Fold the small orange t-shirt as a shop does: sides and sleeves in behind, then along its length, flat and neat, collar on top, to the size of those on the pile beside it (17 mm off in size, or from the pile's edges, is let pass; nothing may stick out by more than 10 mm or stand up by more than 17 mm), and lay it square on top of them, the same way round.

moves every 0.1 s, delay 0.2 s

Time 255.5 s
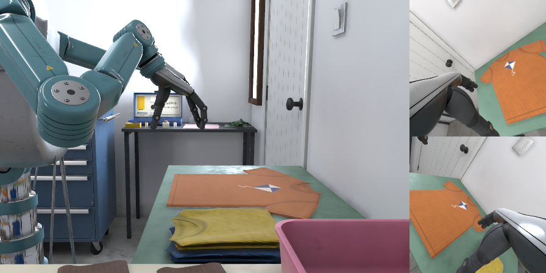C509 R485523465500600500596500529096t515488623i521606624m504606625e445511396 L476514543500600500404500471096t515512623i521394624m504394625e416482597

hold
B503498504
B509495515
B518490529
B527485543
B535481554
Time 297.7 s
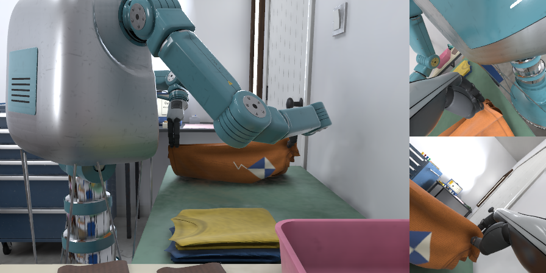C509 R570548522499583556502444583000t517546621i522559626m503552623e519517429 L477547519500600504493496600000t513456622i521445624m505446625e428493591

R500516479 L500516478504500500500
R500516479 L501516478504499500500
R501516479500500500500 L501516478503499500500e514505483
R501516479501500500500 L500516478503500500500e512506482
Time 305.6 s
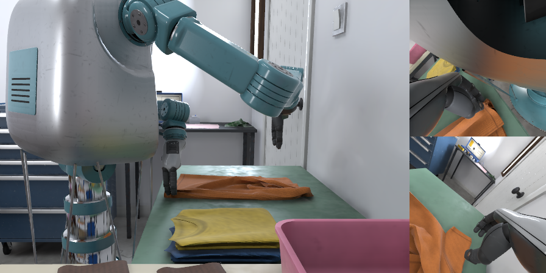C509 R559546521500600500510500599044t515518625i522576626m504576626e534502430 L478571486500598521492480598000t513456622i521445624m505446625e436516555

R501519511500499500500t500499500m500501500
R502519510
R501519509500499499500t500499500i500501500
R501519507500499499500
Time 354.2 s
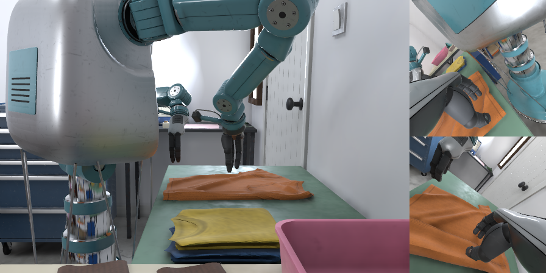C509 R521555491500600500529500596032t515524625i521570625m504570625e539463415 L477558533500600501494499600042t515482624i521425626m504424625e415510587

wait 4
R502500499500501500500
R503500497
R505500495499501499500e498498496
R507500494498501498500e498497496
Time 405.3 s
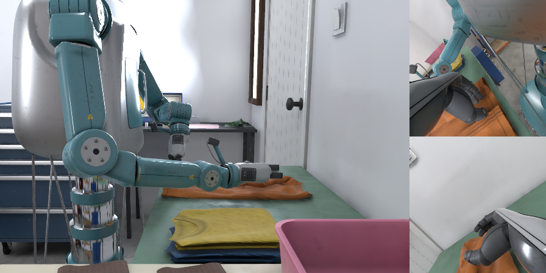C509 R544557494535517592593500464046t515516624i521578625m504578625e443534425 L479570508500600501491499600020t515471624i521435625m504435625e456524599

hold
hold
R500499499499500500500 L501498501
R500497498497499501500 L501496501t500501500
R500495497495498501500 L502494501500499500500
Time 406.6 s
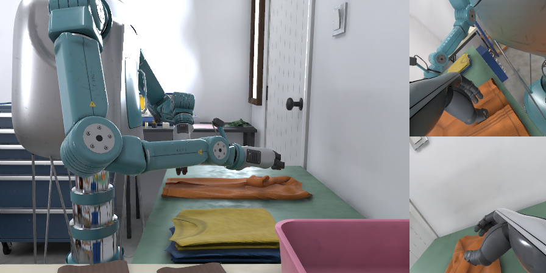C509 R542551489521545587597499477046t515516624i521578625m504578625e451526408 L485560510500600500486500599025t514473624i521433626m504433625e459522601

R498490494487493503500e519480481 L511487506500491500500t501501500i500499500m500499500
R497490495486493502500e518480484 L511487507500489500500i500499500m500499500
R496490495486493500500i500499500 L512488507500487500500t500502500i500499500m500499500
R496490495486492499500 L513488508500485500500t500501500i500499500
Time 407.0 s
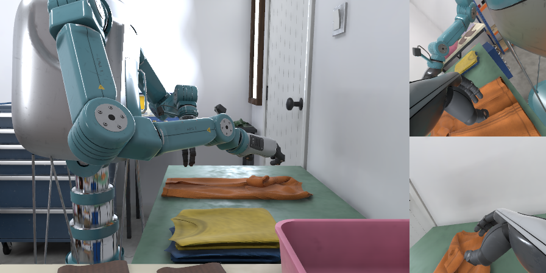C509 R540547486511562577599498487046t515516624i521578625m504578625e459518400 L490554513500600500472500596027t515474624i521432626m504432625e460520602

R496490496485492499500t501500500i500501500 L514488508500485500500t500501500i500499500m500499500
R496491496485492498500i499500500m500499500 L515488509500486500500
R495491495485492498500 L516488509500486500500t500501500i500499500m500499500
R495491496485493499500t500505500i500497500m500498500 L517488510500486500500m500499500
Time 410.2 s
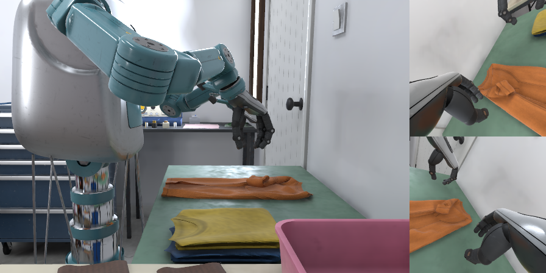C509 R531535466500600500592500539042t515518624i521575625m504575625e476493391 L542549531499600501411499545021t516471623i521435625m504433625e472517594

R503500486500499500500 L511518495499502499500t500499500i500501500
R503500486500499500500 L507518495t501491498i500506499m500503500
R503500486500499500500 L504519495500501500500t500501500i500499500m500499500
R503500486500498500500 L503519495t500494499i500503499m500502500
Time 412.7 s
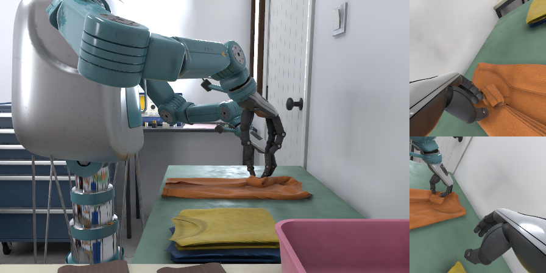C509 R534535452500600500590500543042t515518624i521575625m504575625e468487383 L544568516500600500412500548020t515471625i521436625m504435626e472522580

L497500490
L497501491
L497502491
L497501491
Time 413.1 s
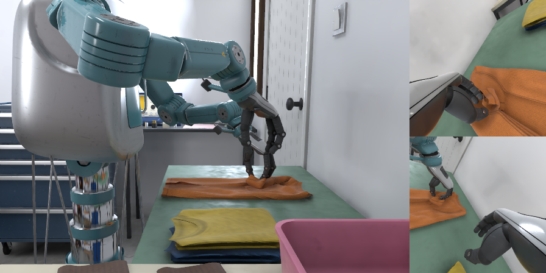C509 R534535452500600500590500543042t515518624i521575625m504575625e468487383 L542569512500600500413500549020t515471625i521436625m504435626e472523578

L497501491
L497502491
L497502490
L497501490
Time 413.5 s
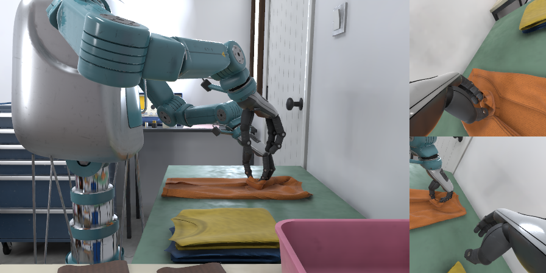C509 R534535452500600500590500543042t515518624i521575625m504575625e468487383 L541569508500600500413500549020t515471625i521436625m504435626e472524575

L497501491
L497501491
L497501490
L496501490
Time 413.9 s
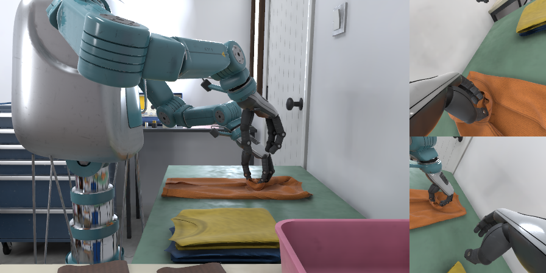C509 R534535452500600500590500543042t515518624i521575625m504575625e468487383 L540570504500600500413500549020t515471625i521436625m504435626e472524572

L495501489
L495501489
L496501490
L497500491
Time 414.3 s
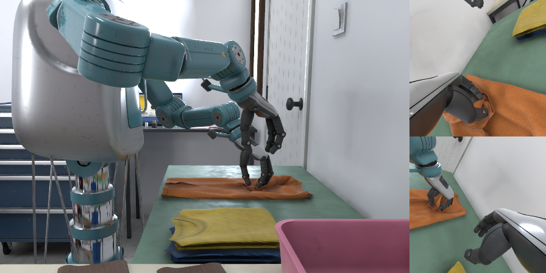C509 R534535452500600500590500543042t515518624i521575625m504575625e468487383 L538570499500600500413500549020t515471625i521436625m504435626e471525568

L497500492
L498500494
L499498496
L499493497
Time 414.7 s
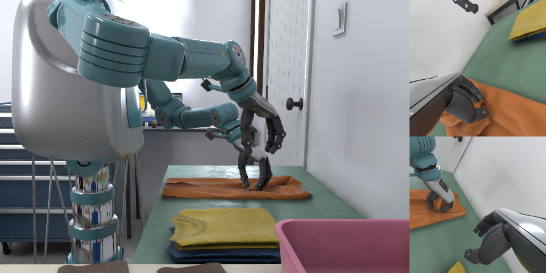C509 R534535452500600500590500543042t515518624i521575625m504575625e468487383 L537570496500600500413500549020t515471625i521436625m504435626e471525566

L499487497e505497501
L499483497e506496502
L499482498
L500483499
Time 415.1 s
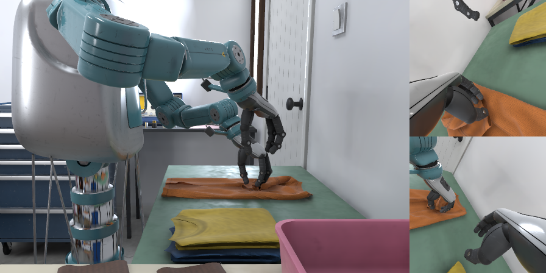C509 R534535452500600500590500543042t515518624i521575625m504575625e469487383 L536564495500600500413500549020t515471625i521436625m504435626e473524566

L500485500
L499487502500501500500
L498488504
L499488507500501500500
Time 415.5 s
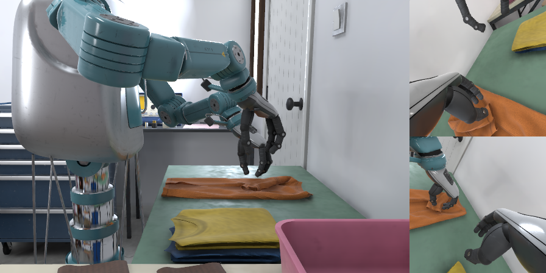C509 R534535452500600500590500543042t515518624i521575625m504575625e468487383 L536558495500600500413500549020t515471625i521436625m504435626e474523566

L499489509500502500500
L499489511
L498489514500501500500
L498489516500501500500
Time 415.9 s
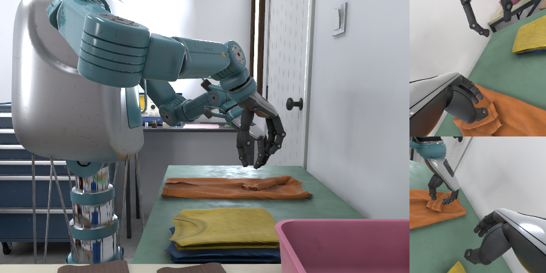C509 R534535452500600500590500543042t515518624i521575625m504575625e468487383 L535553499501600500414501551020t515471625i521436625m504435626e475522570

L498490518500502501500
L498490520
L498491523500501500500
L498491525500501500500
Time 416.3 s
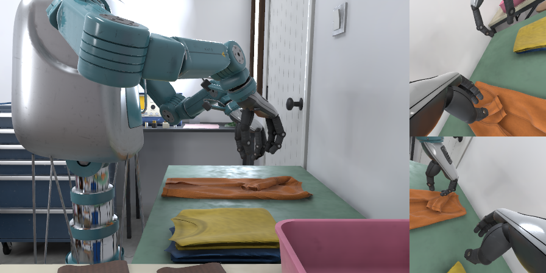C509 R534535452500600500590500543042t515518624i521575625m504575625e468487383 L535549506500600500415500553020t515471625i521436625m504435626e474522577

L498492526500502500500
L498492528
L497493529
L498494527501501501500
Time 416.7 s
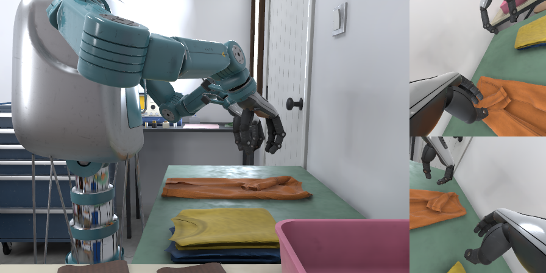C509 R534535452500600500590500543042t515518624i521575625m504575625e468487383 L534545518501600499416501554020t515471625i521436625m504435626e472521587

L498495523
L499496518500501500500
L499498513
hold
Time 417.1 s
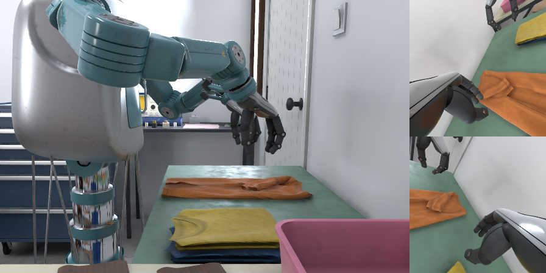C509 R534535452500600500590500543042t515518624i521575625m504575625e468487383 L533543528500600500417500556020t515471625i521436625m504435626e470519595

L500500502
L500500500
hold
R500500501500499500500i500501500
R501500506i500500501 L500499501
R502500513500499500500t500501500m500499500 L501499503t500501500i500499500
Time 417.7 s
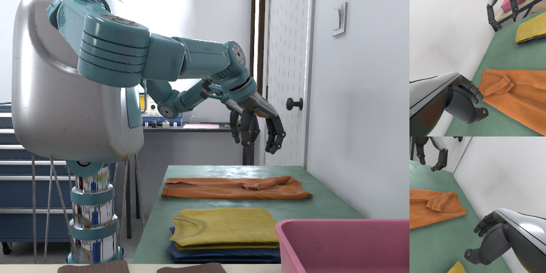C509 R534535452500600500590500543042t515518624i521575625m504575625e469487383 L533543530500600500417500556020t515471625i521436625m504435626e469518596

R502501522500498500500t500504500i500498500m500498500 L501499506
R502502528500497500500t500501500 L501499508
R503503534500497500500t500503500i500496500e522510521 L501498509
R503504539500496500500t500499500i501500500 L502497511i500499500m500499500
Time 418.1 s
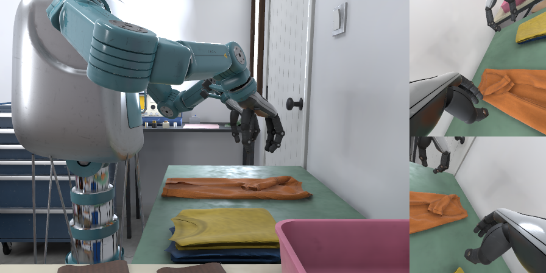C509 R535536459500600500589500546039t515520624i521574626m504574625e474491388 L533542531500600500417500556021t515472625i521435625m504435626e468518598

R504505542500496500500t500504500i500498500m500498500 L502497512
R504507543500496500500t500501500i500499500 L502497513t500501500
R504509541500495500500t500503500i500496500 L501497513
R505511540500495499500t499500500i500499500m500498500 L502497513i500499500m500499500
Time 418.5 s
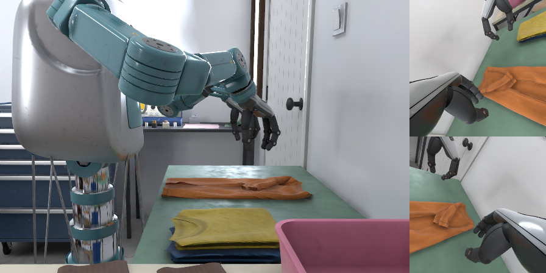C509 R536538478499600500586500551034t516523624i521572625m504572625e484496400 L534541537500600500417500556023t515472625i521434625m504434626e468517601

R505512537500495499500t500504500i500497500 L502498513
R505513535500495500500t500501500i500499500m500498500 L502497513t501501500m500499500
R505514533500495500500t500503500i500497500 L501497513
R505514531500495499500t500499500i500499500 L502497513t500501500i500499500m500499500
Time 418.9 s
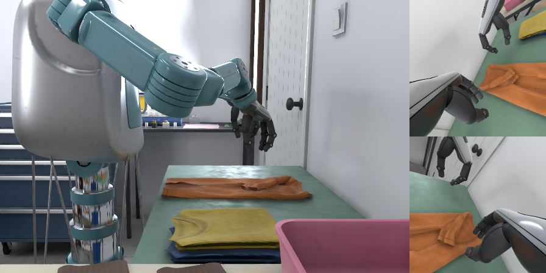C509 R539543495499600500582501558030t515525624i521569625m504570625e490501414 L534540542500600500417500556024t515473625i521433625m504433626e466515605

R505515529501495499500t499500500i500501500m500499500e507504524 L502497513t500501500
R505516527501496500500t500501500i500500499m500498500 L502497513t500501500i500499500
R505516524500496500500t500504499i500497499m500499499 L502497513
R505517523500495500500t500501500i500499500m500499500 L502497513t500501500i500499500m500499500
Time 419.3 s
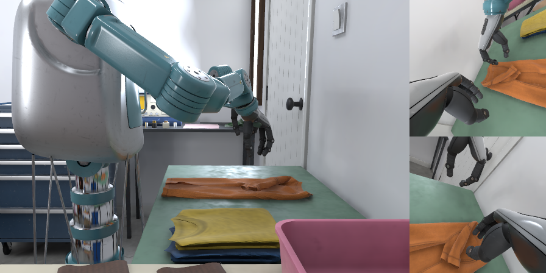C509 R541550508500600500577500563029t515525624i521568625m504569625e494503425 L535538548500600500417500556026t515474625i521432625m504432626e465513608

R506518521t500503499i500499500m500499500 L502497513
R506520519500498499500t501508498i500496499m500497499 L502497513t500501500i500499500
R506523516t500499500i500501500m500501500 L502497513
R505525513i500502501m500501501 L502497513t500501500m500499500
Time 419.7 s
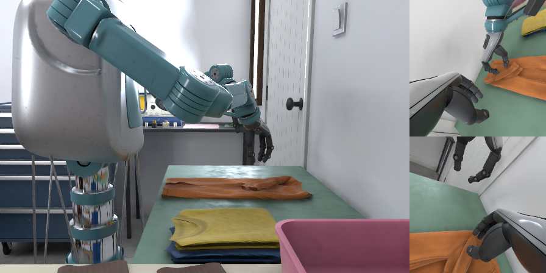C509 R543558517500600499574501567022t516530623i521565625m504567625e494505435 L536537554500600500417500556028t515475625i521431625m504431626e464511612

R503523508501500500500m500501501 L501497512
R502519503t500498501 L501497511t500501500i500499500
R501515500 L501498509
R500512499 L501499508
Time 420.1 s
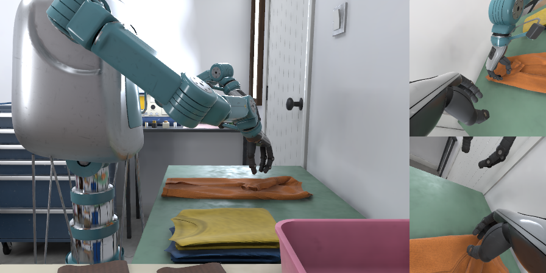C509 R545567521500600500574500568026t515527624i521567626m504568625e493508441 L537536558500600500417500556029t515475625i521431625m504431626e462509614

R500508500 L501499506
R500505500 L501499504
R500503500 L501499502
hold
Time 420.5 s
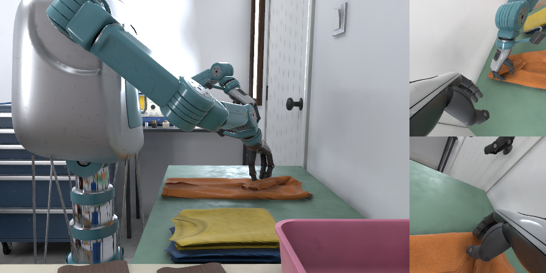C509 R545571521500600500574500568026t515526624i521567626m504568625e492510442 L537535562500600500417500556030t515476624i521430625m504430626e462508616

hold
hold
R501500499
R502500498
R504500496
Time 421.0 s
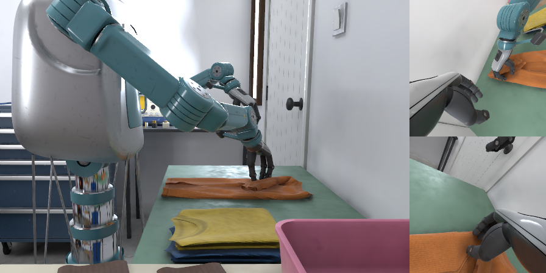C509 R545572520500600500574500568026t515526624i521567626m504568625e492510442 L537535562500600500417500556030t515476624i521430625m504430626e462508616

R505500495
R506500494
R507499493
R507499492
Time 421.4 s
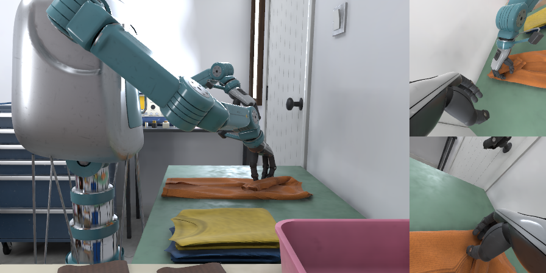C509 R548572518500600500574500568026t515526624i521567626m504568625e492509441 L537535562500600500417500556030t515476624i521430625m504430626e462508616

R507500492500501500500
R507501493
R507500493
R506500493
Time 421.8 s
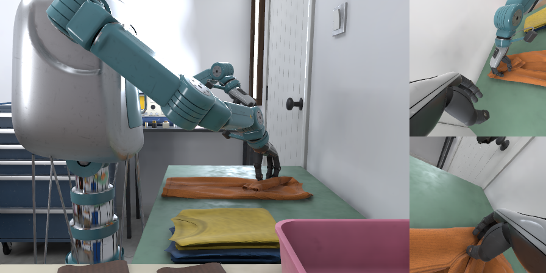C509 R551572515500600500574500567026t515526624i521567626m504568625e493508440 L537535562500600500417500556030t515476624i521430625m504430626e462508616

R506500493
R506500493
R507500493
R507500493
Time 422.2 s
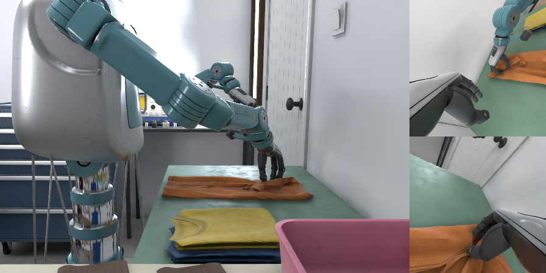C509 R553572512500600500574500567026t515526624i521567626m504568625e493508439 L537535562500600500417500556030t515476624i521430625m504430626e462508616

R506500493e504495497
R506500493
R507500492
R507500492
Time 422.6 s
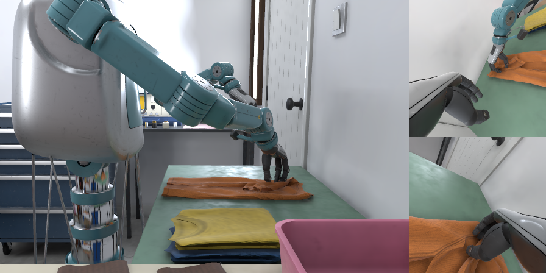C509 R556572509500600500574500567026t515526624i521567626m504568625e494506438 L537535562500600500417500556030t515476624i521430625m504430626e462508616

R507500492
R507500492
R507500492
R507500492
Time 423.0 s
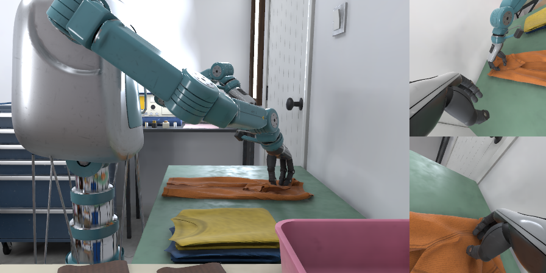C509 R559572505500600500574500567026t515526624i521567626m504568625e495505437 L537535562500600500417500556030t515476624i521430625m504430626e462508616

R507500492
R506499493
R505499493
R505500493
